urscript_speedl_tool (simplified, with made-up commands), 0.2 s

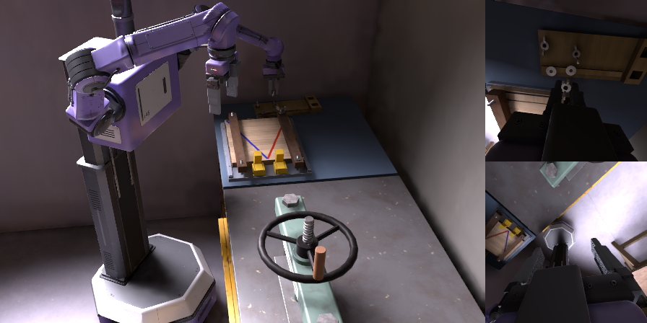R -59 648 1218, 0 100 0, -40 0 -92, 94. L 121 1077 2105, 0 100 0, 100 0 7, 19. Base. Camera 1197, -1 57 82, 100 1 0

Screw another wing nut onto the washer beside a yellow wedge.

right: speedl(in_tool([0.000, 0.000, 0.000, 0.00, 0.00, 0.00]), a=5)
right: rq_move(0)
left: speedl(in_tool([-0.233, 0.112, -0.081, -0.02, 0.01, -0.05]), a=5)
left: rq_move(255)
set_base([0.000, 0.000, 0.00])
